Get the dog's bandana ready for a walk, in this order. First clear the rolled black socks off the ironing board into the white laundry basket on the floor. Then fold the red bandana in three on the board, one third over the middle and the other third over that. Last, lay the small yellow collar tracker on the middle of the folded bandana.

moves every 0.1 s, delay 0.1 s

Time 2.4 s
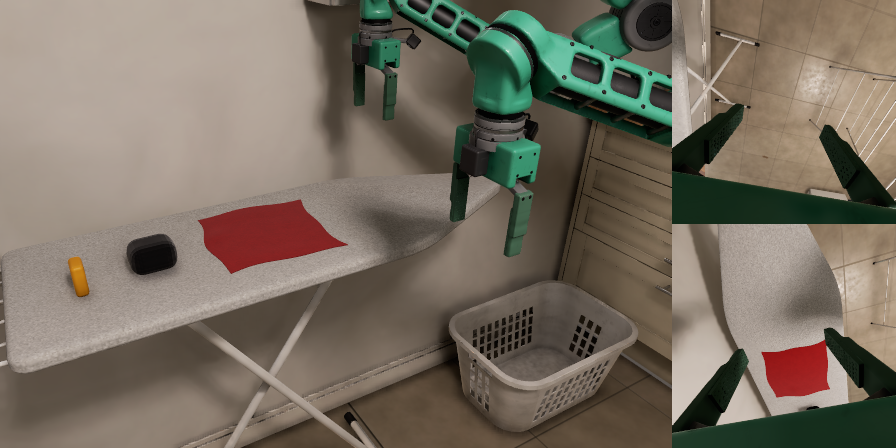C528 R519588540500600500547500412104e605560528 L550599428500600500547500412104e642557423

hold
B505499503
B517495512
B533491524
B546489533
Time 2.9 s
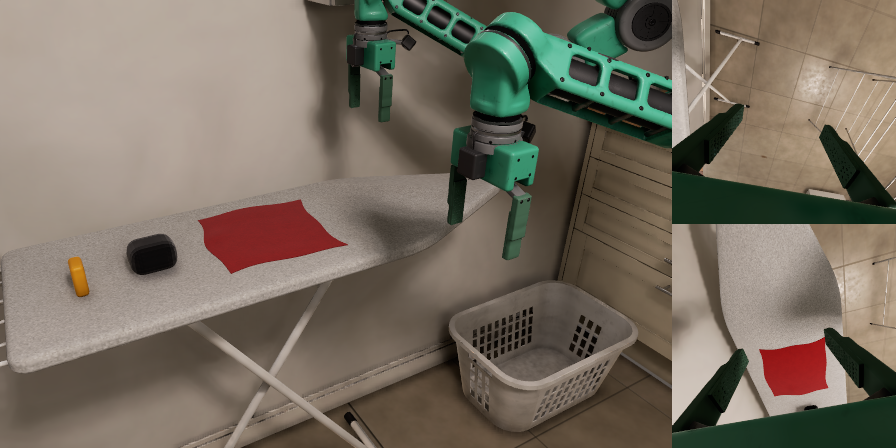C528 R511588535500600500549500413104e597561525 L546600424500600500549500413104e638557422

B553488537
B552487536
B544489531
B530492521
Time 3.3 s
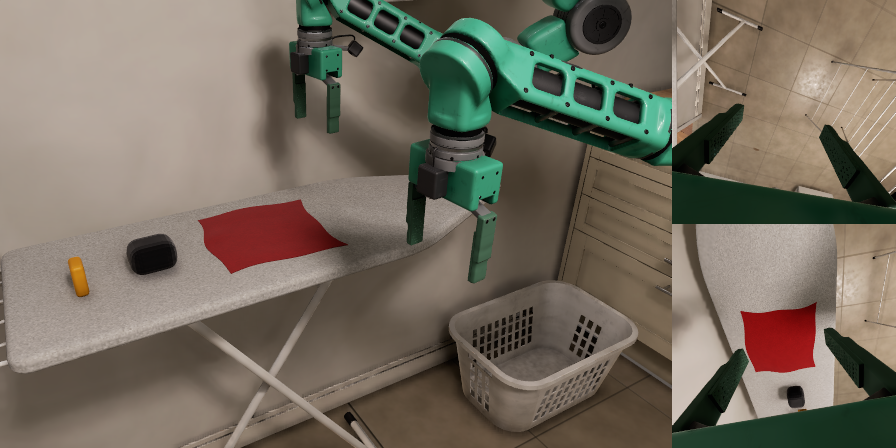C528 R483588515500600500558500419104e572560515 L530599408500600500558500419104e622557417

B514497510
hold
hold
hold
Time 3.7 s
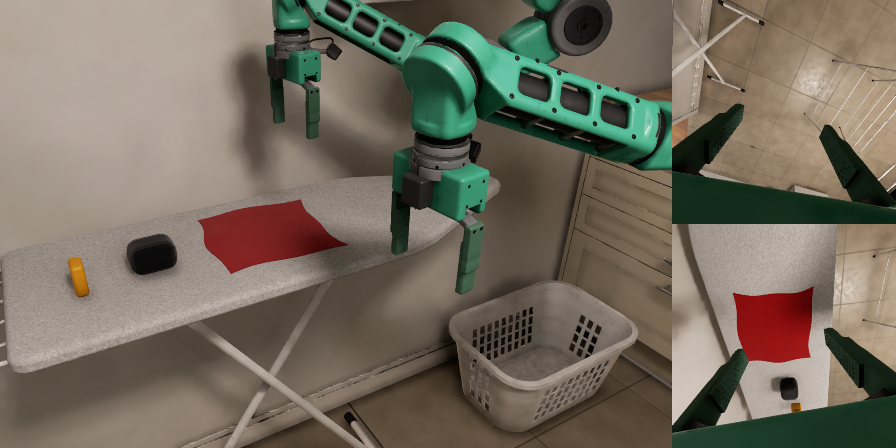C528 R480588512500600500559500420104e567560513 L529599406500600500559500420104e620557415

hold
hold
hold
R488506494500501501490
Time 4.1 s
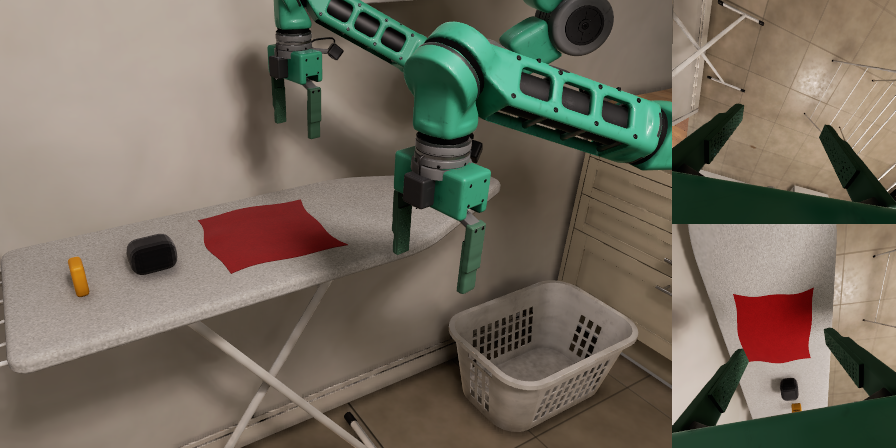C528 R480588512500600500559500420104e568560513 L528599406500600500559500420104e620557415

R475512487499502503500
R463518480499502504500e473514497
R457521477499503505500e471510496 Le500499500
R454523475498503505500
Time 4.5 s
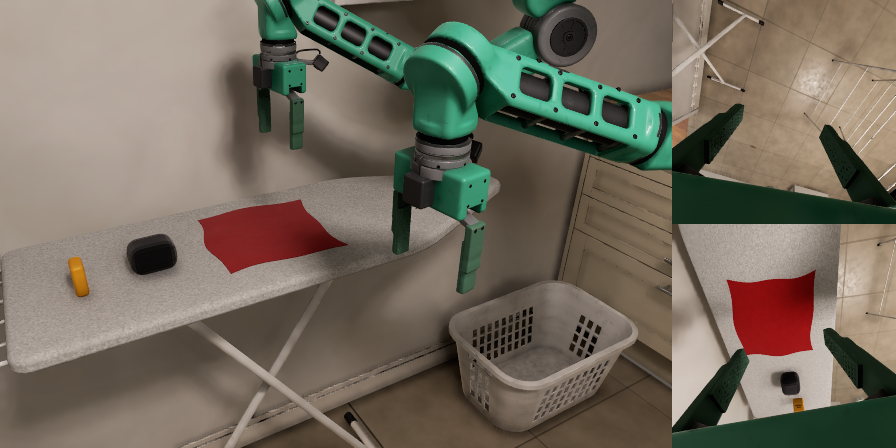C528 R468594506496600500557502418095e558565512 L528599406500600500559500420104e620557415

R453523475498503506500
R452522475498503506500
R452523475498503506500
R452524474498504506500
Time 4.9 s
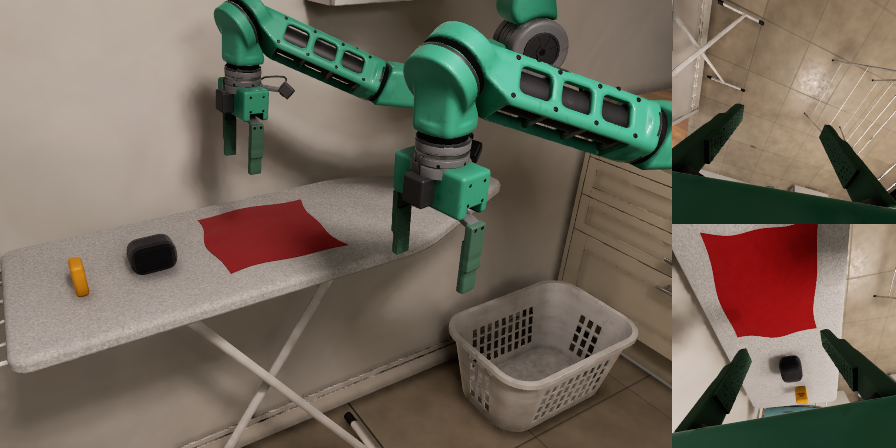C528 R450603496490599498554503416094e546569509 L528599406500600500559500420104e620557415

R452524475498504506500
R453524475498503506500
R453523475498503506500
R453523475498503506500
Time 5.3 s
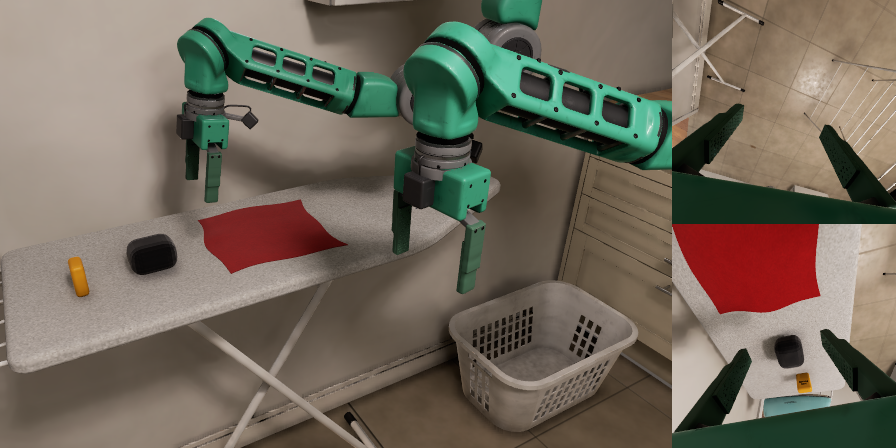C528 R432612487483599496549505413094e534569506 L528599406500600500559500420104e620557415

R455523476498503506500
R463523481499503505500
R474521486
R487515493
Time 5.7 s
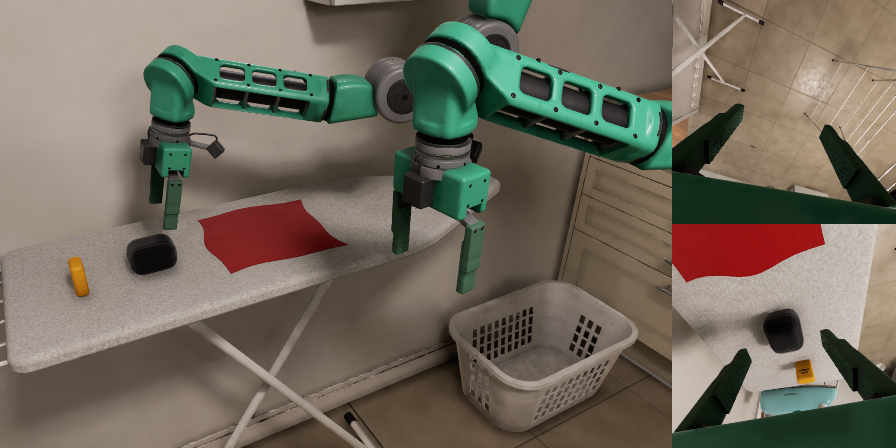C528 R418620480478597496546506411094e524566502 L528599406500600500559500420104e620557415

hold
R500502500499500501500
R500500500
hold
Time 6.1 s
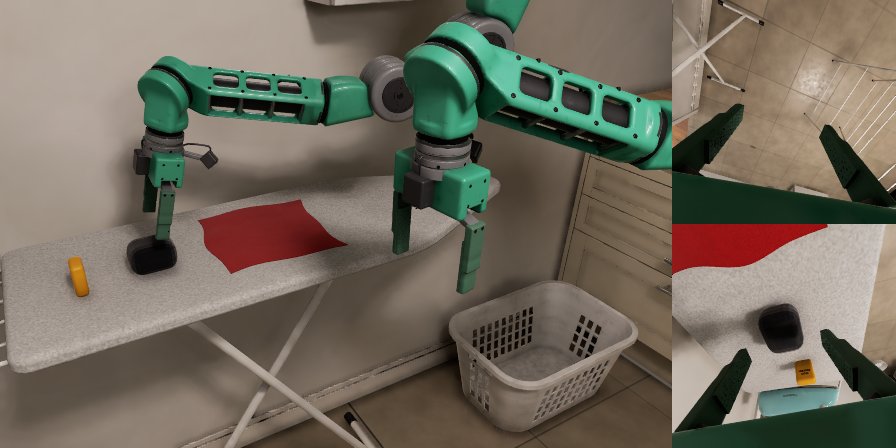C528 R417622479477597495546506411094e523566502 L528599406500600500559500420104e620557415

hold
R497512501
R495525502501500500500
R494535502501500500500
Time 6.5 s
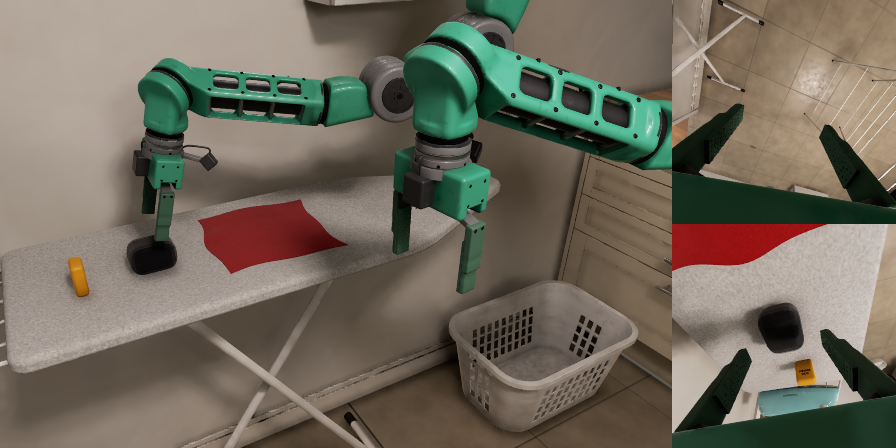C528 R415626479477597495546506411094e523566502 L528599406500600500559500420104e620557415

R493534501
R494533502
R494530502500500501500
R497519501
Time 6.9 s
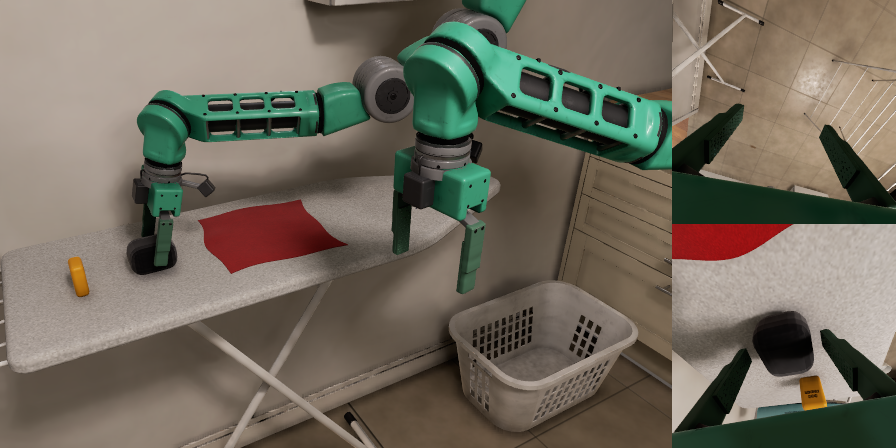C528 R413639480477597496546507411094e520566502 L528599406500600500559500420104e620557415

R498508500
hold
R500500500500500500460
R500500500500500500460
R500500500500500500460
hold
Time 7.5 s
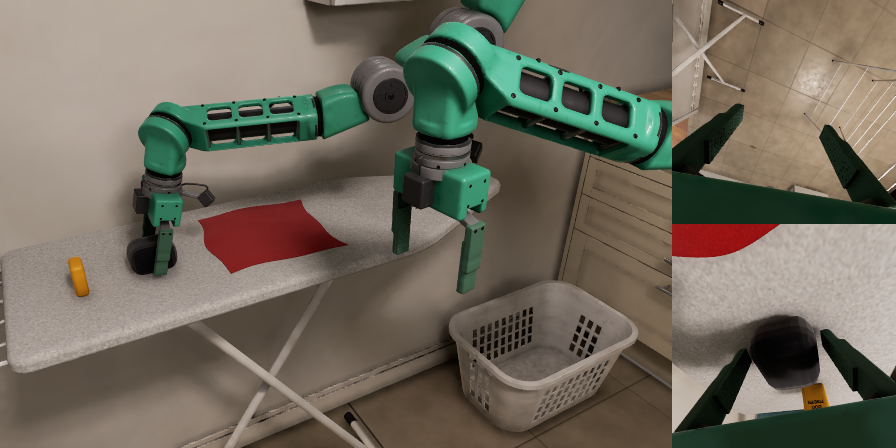C528 R413641480476597496546507411094e519566502 L528599406500600500559500420104e620557415

hold
R500500500500500500460
R500500500500500500460
hold
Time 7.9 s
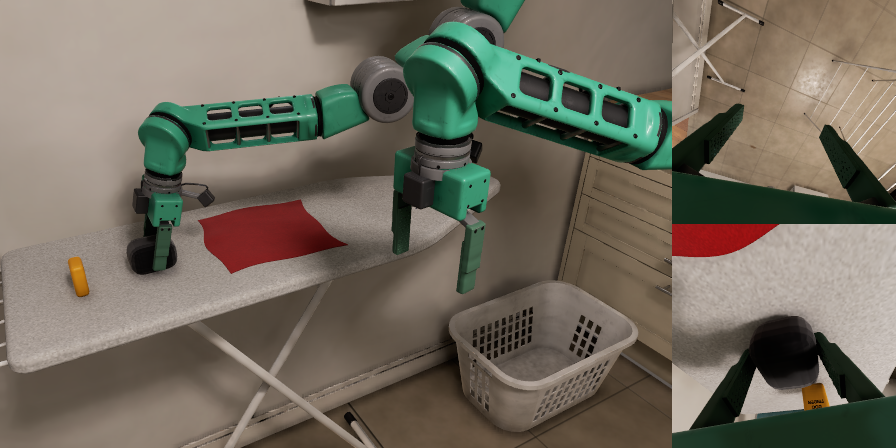C528 R413641480476597496546507411066e519566502 L528599406500600500559500420104e620557415

hold
hold
hold
hold
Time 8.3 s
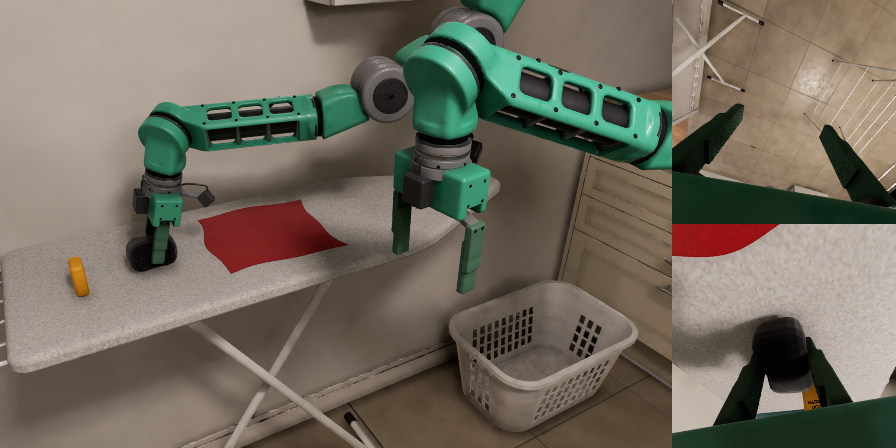C528 R413641480476597496546507411046e519566502 L528599406500600500559500420104e620557415

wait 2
R500485500
R500469500
R499454500
R501452500
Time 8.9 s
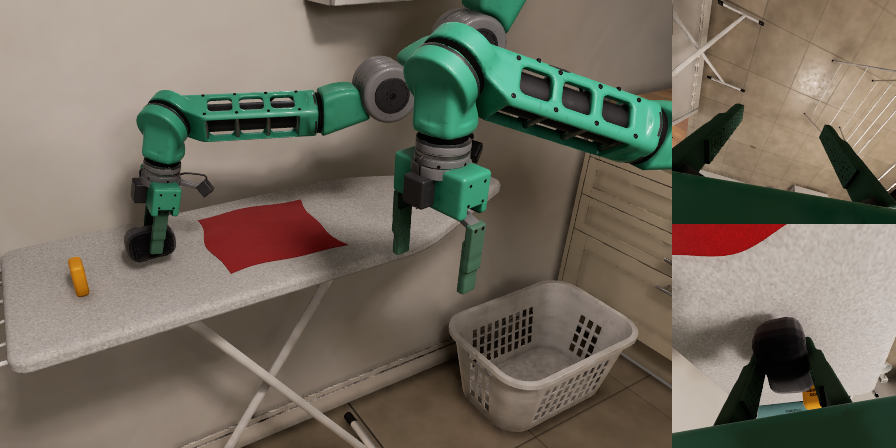C528 R413631480476597496546507411045e520565502 L528599406500600500559500420104e620557415

R502451501
R506454505
R518466517500504499500
R533481531501507499500e528513513
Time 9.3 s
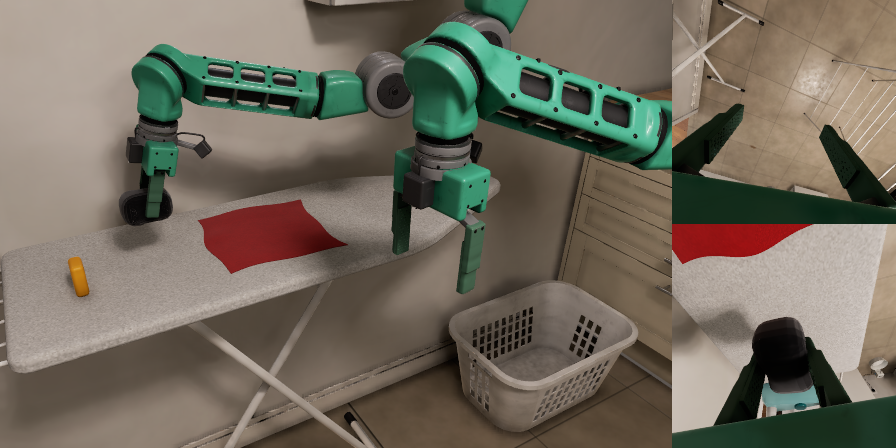C528 R415613482476597496545507411045e523565503 L528599405500600500559500420104e620557415

R544492540501510499500
R546493543501510499500
R545494543500511499500
R544494543500511499500
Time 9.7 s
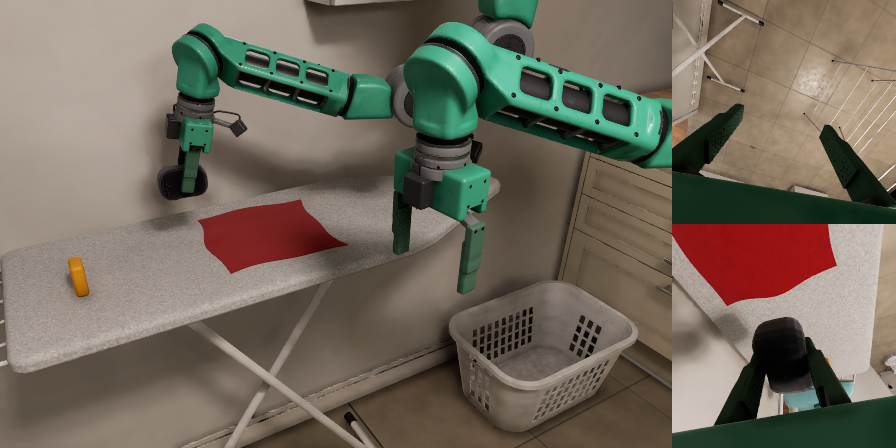C528 R432610498476597500533508406045e538572509 L528599406500600500559500420104e620556415

R545494542500510498500
R545494542501510498500
R545493543501510498500
R545494543501511499500
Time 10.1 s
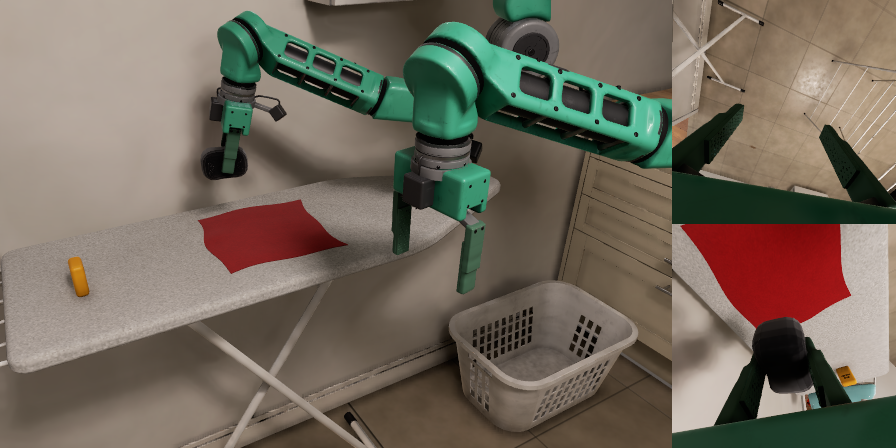C528 R449607513477597503520507402045e553576512 L528599406500600500559500420104e620556415

R545494543500511499500
R545494543501511499500
R545493543501510498500
R545493543501510498500
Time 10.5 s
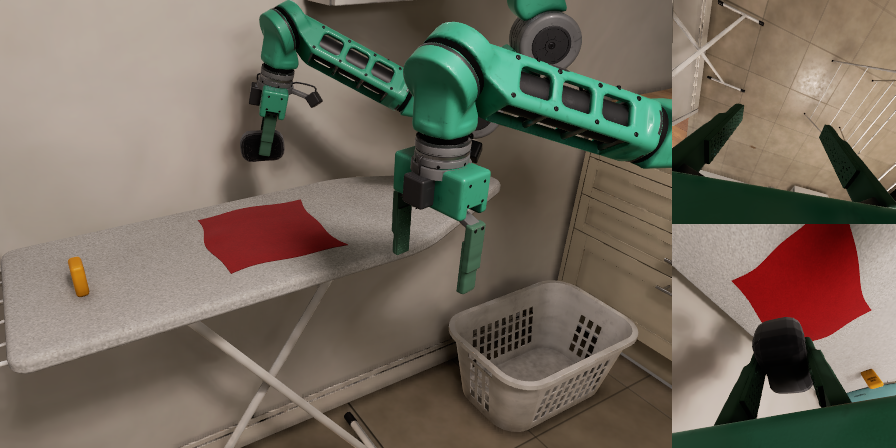C528 R466604529479597506506508401045e567578514 L528599406500600500559500420104e620556415

R545494543500511499500
R546494543500511499500
R546494543501511499500
R546494543501510498500
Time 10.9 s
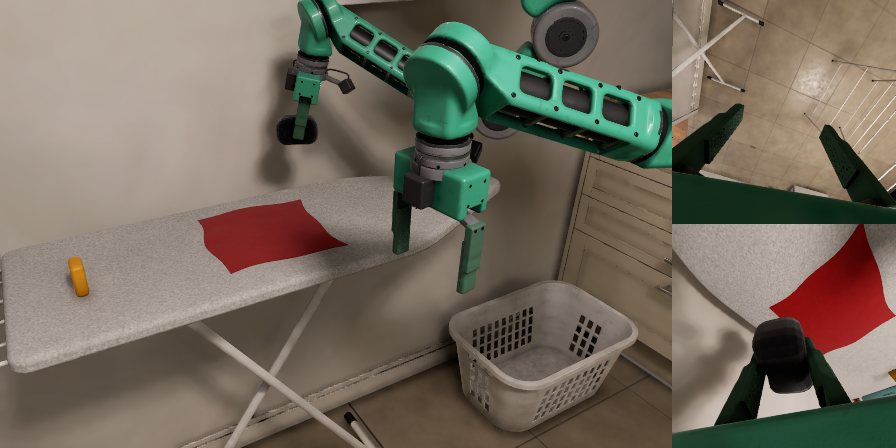C528 R483601545480598509493508401044e578577511 L528599406500600500559500420104e620556415

R545494543501510498500
R545494543501510499500
R545493543501511499500
R544494541501510499500
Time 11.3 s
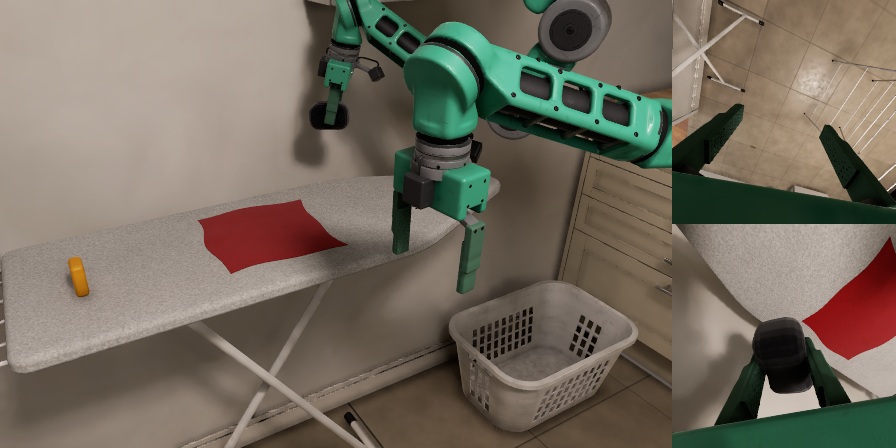C528 R501599560482598512480508402044e584576506 L528599406500600500559500420104e620556415

R539495536501509498500
R531496529500507499500
R500499501500500500500
R501499501
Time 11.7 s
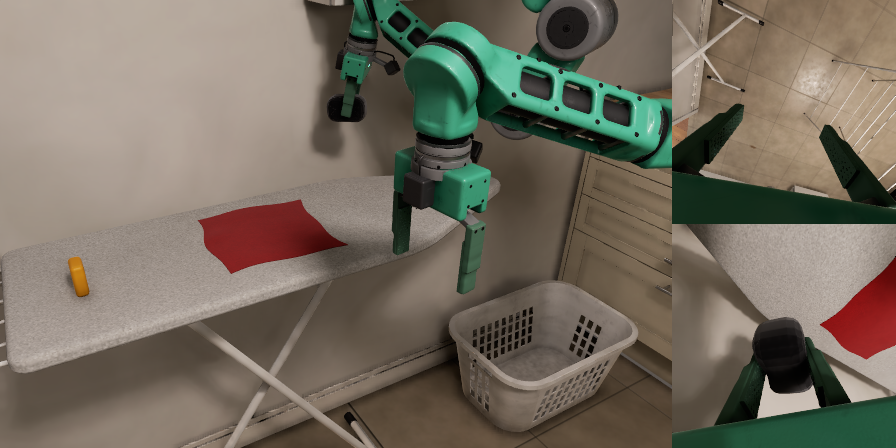C528 R506598565483598513475508403044e585575505 L528599405500600500559500420104e620556415

hold
hold
hold
R495500486501494500500
R489499470501489500500
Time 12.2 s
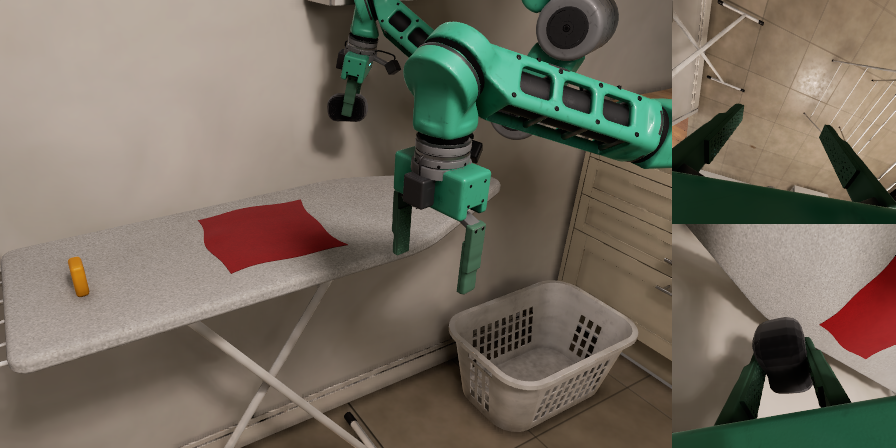C528 R506597564483598513477508403044e585575504 L528599406500600500559500420104e620556415

R484499453500483499500
R482499446499481499500
R481498442499479499500
R481498441500479500500
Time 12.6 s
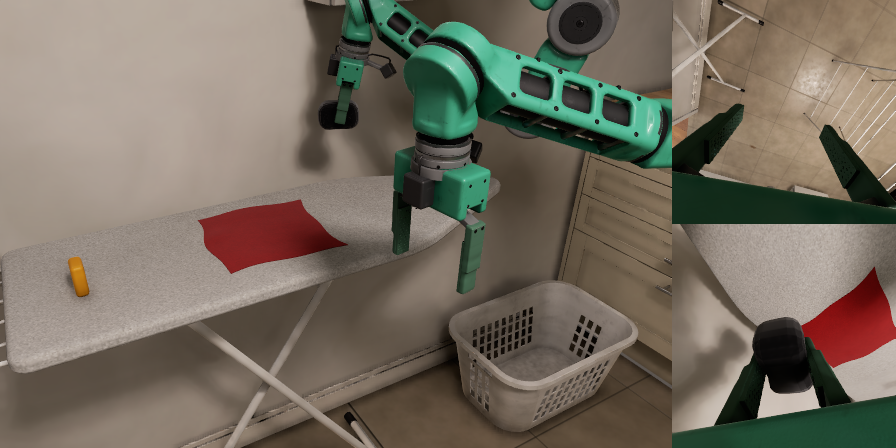C528 R499597545482598509501509400044e590575506 L528599406500600500559500420104e620556415

R481498440500479500500
R481499443499480500500
R483499450499482500500
R486499461499485500500
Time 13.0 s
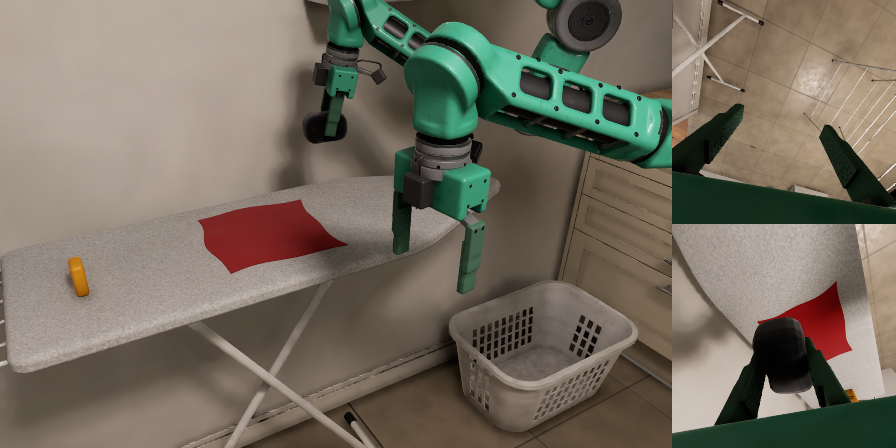C528 R492596524480598504526509404044e589575511 L528599406500600500559500420104e620556415

R492499476
R497499490499496500500
hold
hold
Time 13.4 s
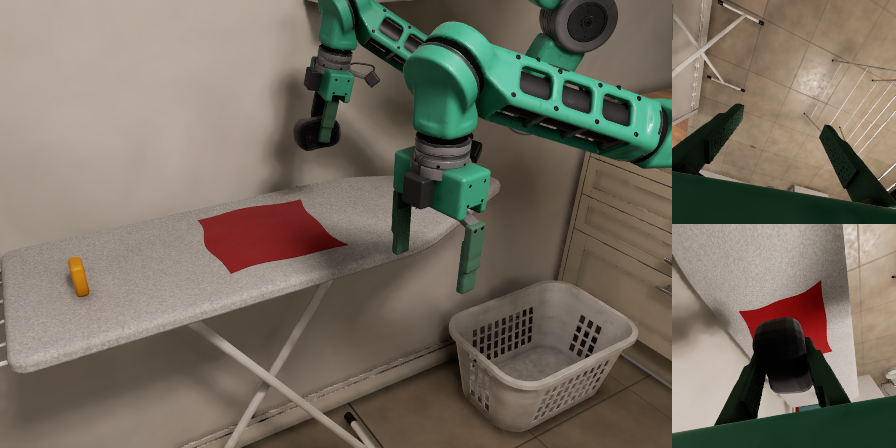C528 R490596518480598502534509406044e588575512 L528599406500600500559500420104e620556415

hold
B498500499
B492500496
B483500492
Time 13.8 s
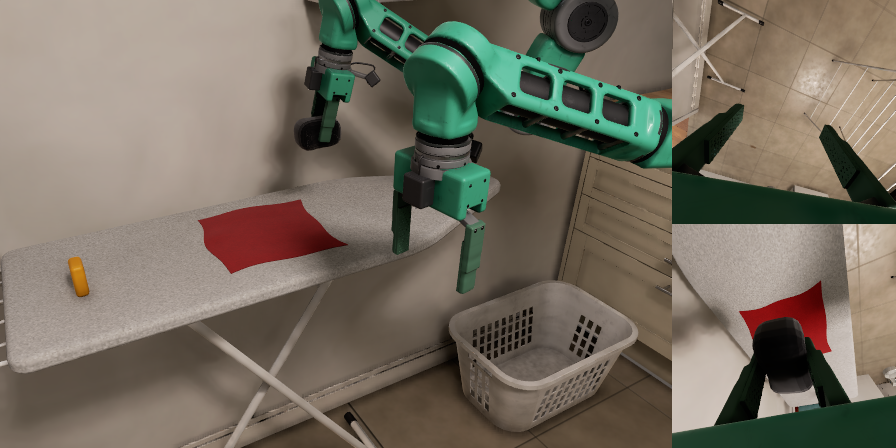C528 R491596519480598501534508406044e589575513 L529599406500600500559500419104e621556416

B474500487
B465501482
B457501477
B450502474
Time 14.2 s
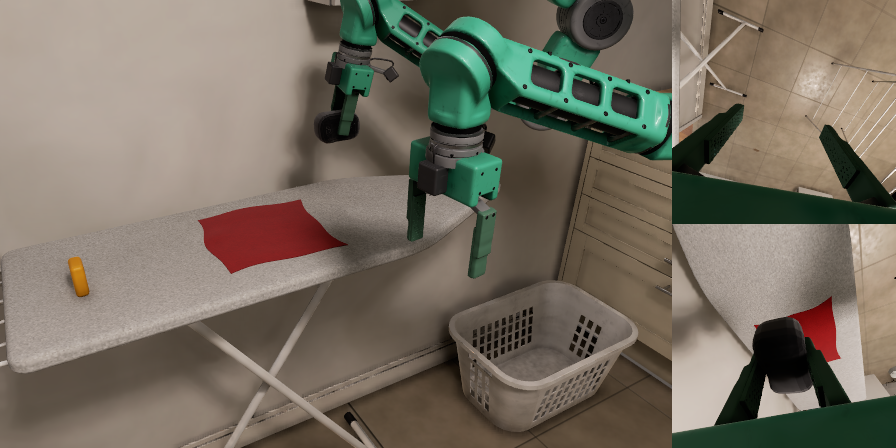C528 R505596533480598502529508405044e602575521 L537599418500600500555500417104e629556423

B444502471
B439502468
B433502465
B430502464
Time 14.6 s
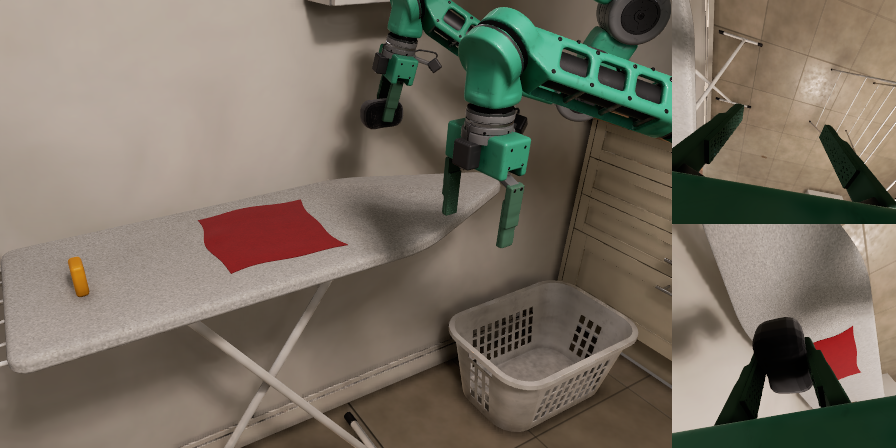C528 R528596553480598504522508403044e621575532 L551599436500600500548500412104e641556432

B428503463
B427503462
B427503462
B428503462
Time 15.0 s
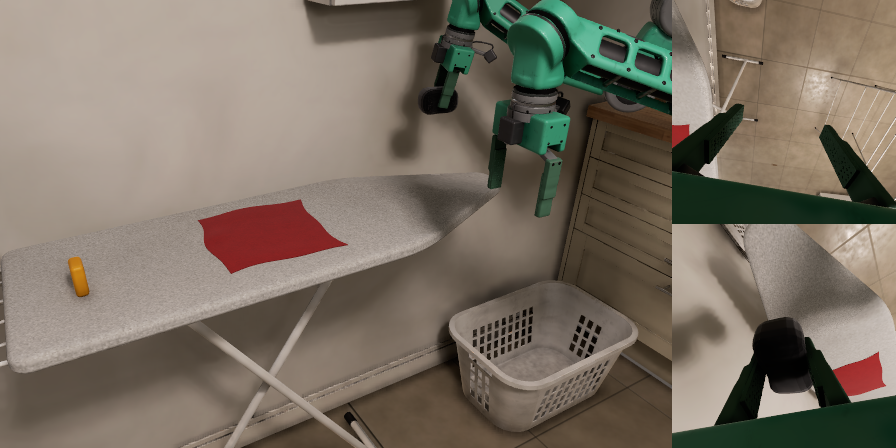C528 R568596580481598506510508401044e661575550 L577599462500600500537500407104e668556448

B430503463
B434502466
B439502469
B444502471
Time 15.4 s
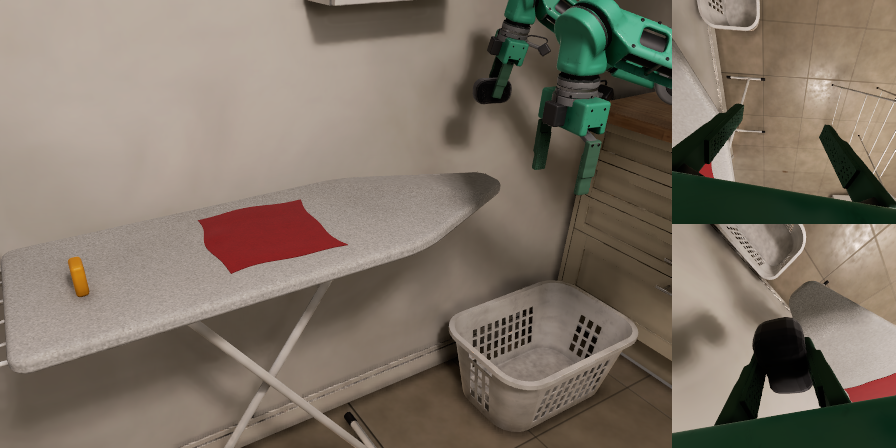C528 R603596599482598508500508400044e693575560 L600599481500600500528500404104e690556458

B450502473
B457501477
B465500482
B474500487
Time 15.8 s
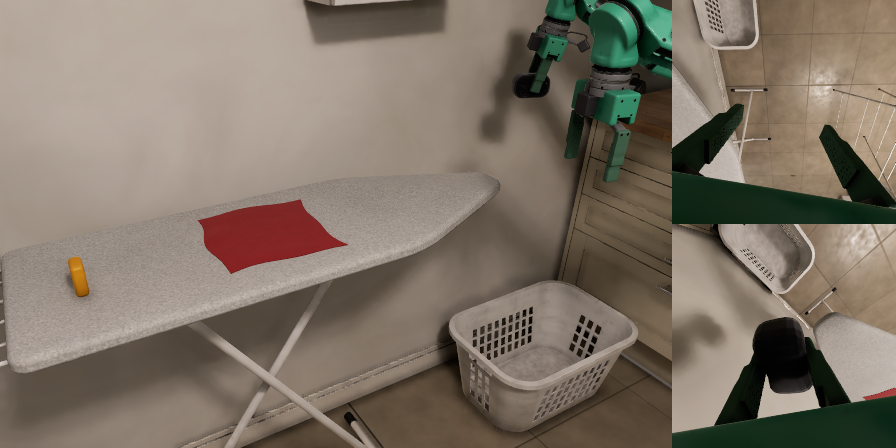C528 R628596610482598509493508401044e714575564 L617599492500600500521500402104e704556463

B483500491
B492500496
hold
hold
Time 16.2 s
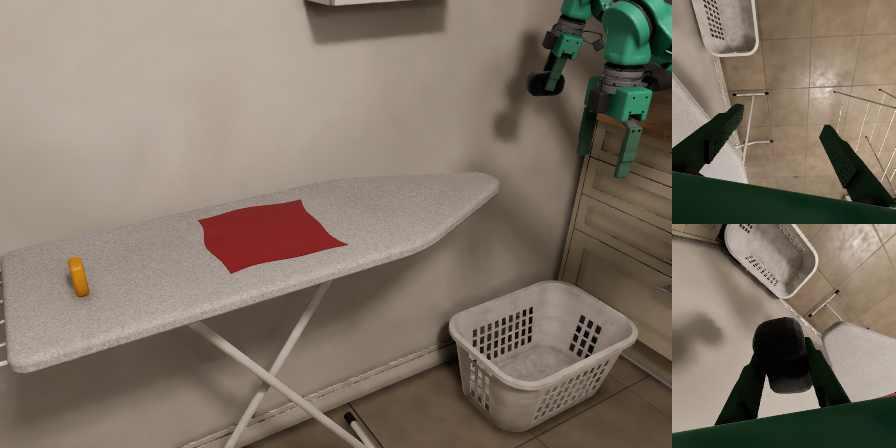C528 R634596612482598510491508401044e720575565 L621599494500600500520500402104e708557464

hold
hold
hold
R500501500 L500501500
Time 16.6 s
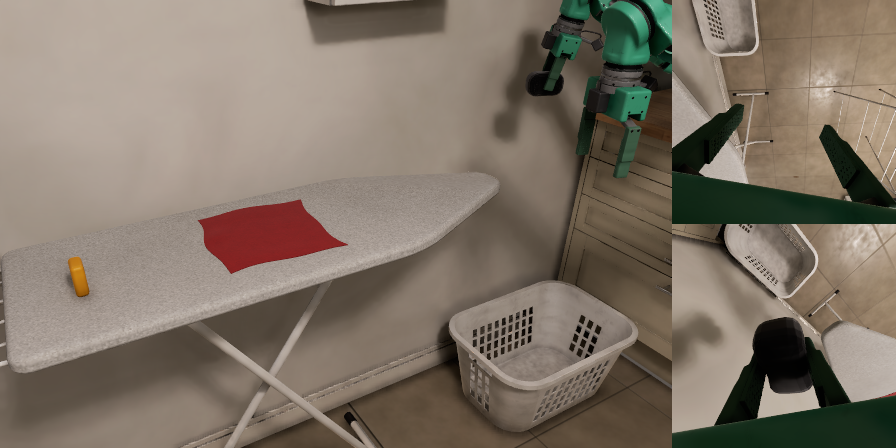C528 R634596612483598510491508401044e719575565 L621599494500600500520500402104e708556464

R500504500e500504500 L500504500e500504500
R500508500e500508500 L500508500e500508500
R500512500e500512500 L500512500e500512500
R500515500e500515500 L500514500e500515500
